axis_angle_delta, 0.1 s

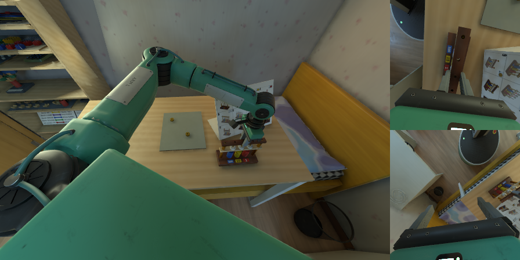R 375 -419 463, 0 0 -100, 0 100 0, 110. L 522 -15 164, 0 1 -100, 85 53 0, 23. Base. Head 27 51. Camera 122 32 659, 56 29 -78, 45 -89 0

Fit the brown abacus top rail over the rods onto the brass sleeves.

right position: 0.0 0.0 0.0; rotation: -0.68 -0.74 -0.01 0.1
left position: 0.1 0.0 -0.5; gripper: 0.0
base: 0.0 0.0 0.0
head: -0.2 0.0
